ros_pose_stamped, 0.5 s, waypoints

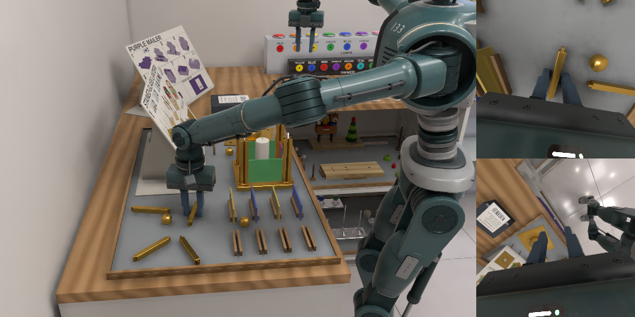R 382 -326 285, 0 0 -100, -100 1 0, 32. L 559 329 26, 0 0 -100, 99 12 0, 24. Base. Camera 206 1215 665, 23 -86 -46, -97 -25 -1
right_pose: {position: {x: 0.3822, y: -0.3256, z: 0.2847}, orientation: {x: -0.705, y: 0.709, z: 0.001, w: 0.001}}
right_gripper: {position: 0.0317}
left_pose: {position: {x: 0.5588, y: 0.3288, z: 0.0258}, orientation: {x: -0.664, y: -0.747, z: 0.001, w: 0.002}}
left_gripper: {position: 0.0239}
base: {forward: 0.0000, left: 0.0000, turn_left: 0.000}

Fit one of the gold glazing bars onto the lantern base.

right_pose: {position: {x: 0.3818, y: -0.3255, z: 0.2846}, orientation: {x: -0.705, y: 0.709, z: 0.001, w: 0.002}}
left_pose: {position: {x: 0.5592, y: 0.3291, z: 0.0258}, orientation: {x: -0.664, y: -0.748, z: 0.000, w: 0.001}}
left_gripper: {position: 0.0000}
